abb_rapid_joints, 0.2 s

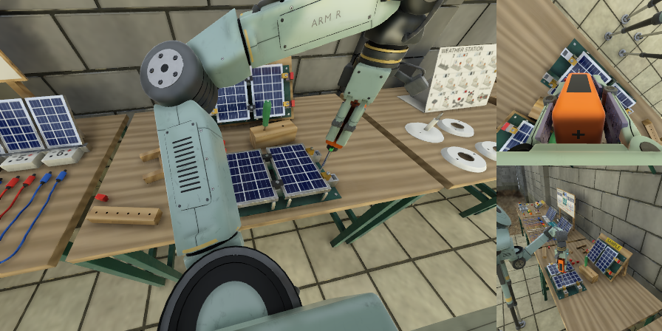R joints -13 119 65 99 -125 -107 -140, 511 -302 1094, 0 1 -100, -67 74 1, 41. Torso joints 613. Base. Head -11 49. Camera 233 -15 1340, 65 -13 -75, -20 -98 0
MoveAbsJ [-12.6,119.2,65.2,99.4,-124.6,-107.0,-140.4], vmax, fine, tool0;
g_MoveTo 41.3;
Set_torso [612.8];
Set_base [0.0,0.0,0.0];
Set_head [-11.4,48.6];

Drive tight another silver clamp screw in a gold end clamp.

MoveAbsJ [-8.4,119.1,68.0,97.1,-122.8,-105.6,-140.8], vmax, fine, tool0;
g_MoveTo 31.4;
Set_base [0.2,0.0,0.0];
